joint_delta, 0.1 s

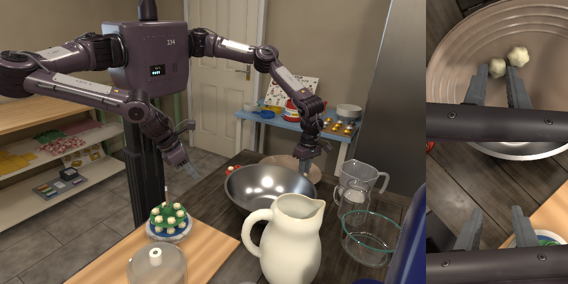R joints 88 63 -110 122 -39 -9 -99, 438 -121 154, 26 46 -85, 87 -50 0, 35. L joints 80 32 -118 49 -58 15 -82, 588 342 24, 0 0 -100, -26 -97 0, 22. Torso joints 909. Base. Camera 1023 -602 618, -65 63 -43, 70 72 0

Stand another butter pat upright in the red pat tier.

R500500500501500499500500 L526523507544481487508499 B500500500
